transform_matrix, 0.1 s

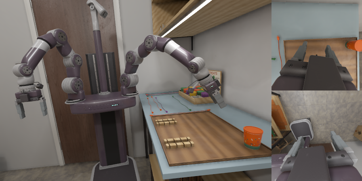R 274 -340 129, 0 0 -100, 0 -100 0, 94. L 434 588 114, 18 46 -87, 94 -34 1, 65. Base. Camera 1031 80 347, -97 15 -20, 17 98 -8
right matrix: 1.000 0.000 -0.001 0.274 0.000 -1.000 0.000 -0.340 -0.001 0.000 -1.000 0.129; gripper: 0.094
left matrix: 0.290 0.940 0.179 0.434 0.821 -0.340 0.459 0.588 0.492 0.014 -0.870 0.114; gripper: 0.065
base: 0.000 0.000 0.000

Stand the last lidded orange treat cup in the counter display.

right matrix: 1.000 0.000 -0.002 0.275 0.000 -1.000 0.000 -0.340 -0.002 0.000 -1.000 0.129
left matrix: 0.394 0.884 0.254 0.491 0.766 -0.468 0.440 0.576 0.508 0.021 -0.861 0.113
